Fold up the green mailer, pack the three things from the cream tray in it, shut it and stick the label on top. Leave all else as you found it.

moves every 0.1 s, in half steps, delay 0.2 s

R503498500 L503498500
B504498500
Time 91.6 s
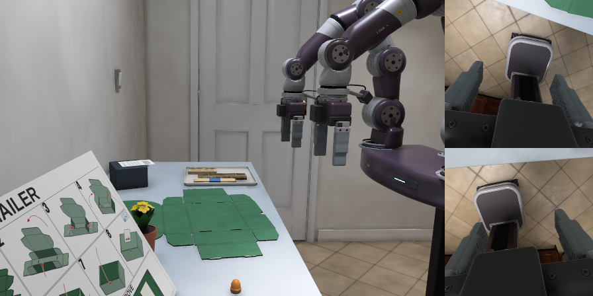C511 R557555571500600499484501599094e610455574 L563548479501600500484501599094e622456481

B514492500
B528485500
B540478501
B548473501
L492502504 B552471500
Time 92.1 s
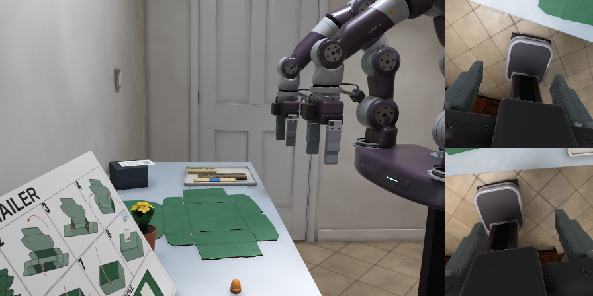C511 R548555574500600499484501599094e599455578 L554548482500600500483500599094e612456485

B550473500
B544476501
R507496498 B534481501
B522488500
hold
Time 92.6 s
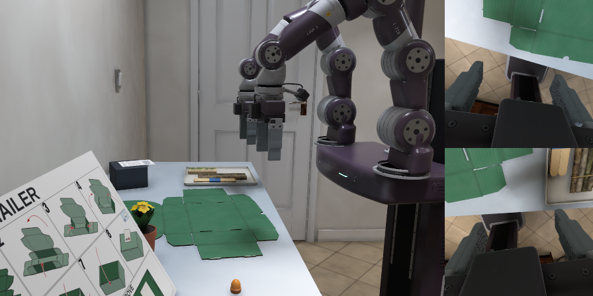C511 R520555583501600499484501599094e574455587 L526549492501600499483501599094e587456494

hold
hold
hold
hold
hold
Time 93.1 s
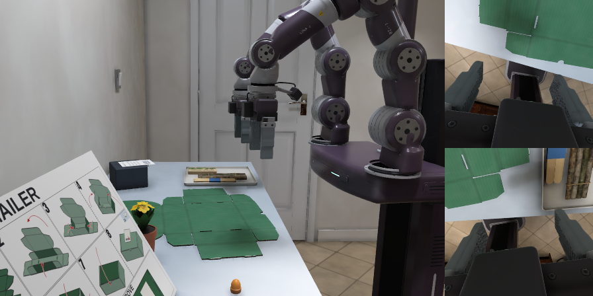C511 R519555584500600499484501599094e572455588 L525548492501600500483500599094e584456495

hold
hold
R482518468500476500500 L515522517500524500468
R456538436500450500500 L525546536500550500500
R443550421500438500500 L530556542500562500500
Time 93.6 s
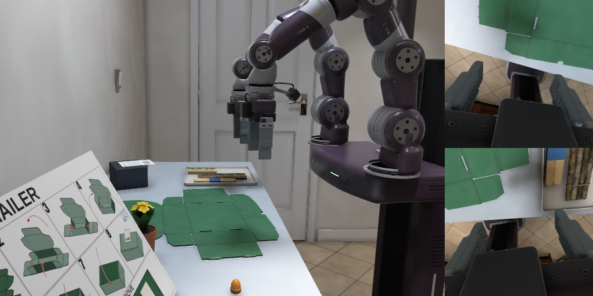C511 R516558580501600499473501596094e569455587 L527552494501600499494501600065e584456495

R444550419499436502500 L530556542502562501500
R447548419499436502500 L532556544502562501500
R447546419499436502500 L533554545502562501500
R447548419499436502500 L533554545500562500500
R446550421499436502500 L532556544500562500500
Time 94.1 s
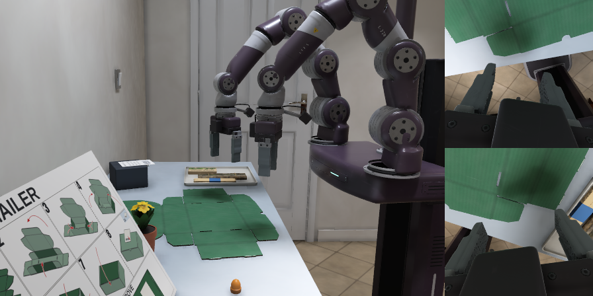C511 R503569562501600500430501571094e550465576 L533565504501600499543500590062e581458499

R446548421499438502500 L532556544502562501500
R446548421497438503500 L532556544502562501500
R446548421497436503500 L533556545502562501500
R446548421499436502500 L532556544502562501500
R446548421499436502500 L533556545503562500500
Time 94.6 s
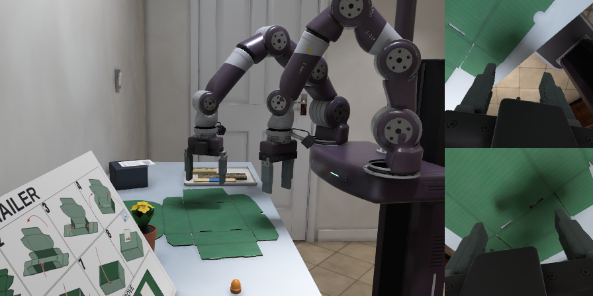C511 R488581541501600500403501523094e536481563 L541580516500600499585501553062e576463506

R449546426497442503500 L530552542503558500500
R468528454499464504500 L520532526502538501500
R488510483499484504500
R500498497
hold
